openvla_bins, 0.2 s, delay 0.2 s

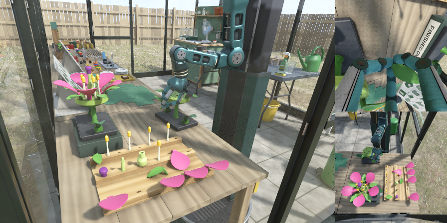R -12 -31 960, -51 79 33, -85 -44 -28, 4, tips 0 -5 147, 11 7 151, -11 7 151. Base. Camera 509, 4 -91 -41

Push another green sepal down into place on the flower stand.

129 122 130 119 154 140 0 128 128 128 128 128 128 128 128 128 128 128 128
